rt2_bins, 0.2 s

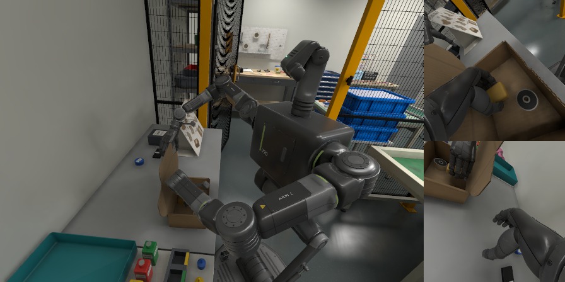R 334 -485 922, 0 1 -100, 79 62 0, 76, tips 15 1 125, 21 91 126, 4 92 125, -13 93 122, -28 94 107. L 339 -187 853, 0 0 -100, 43 90 0, 41, tips 15 -18 124, 21 -73 125, 3 -74 125, -13 -72 122, -27 -91 109. Base. Camera 520 419 1523, -37 -78 -49, -91 40 5

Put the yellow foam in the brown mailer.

0 153 121 125 128 128 98 54 128 128 128 128 128 128 128 128 128 128 128 128 128 128 128 128 128 115 128 128 128 187 128 128 128 128 128 128 128 128 128 128 128 128 128 128 128 128 128 128
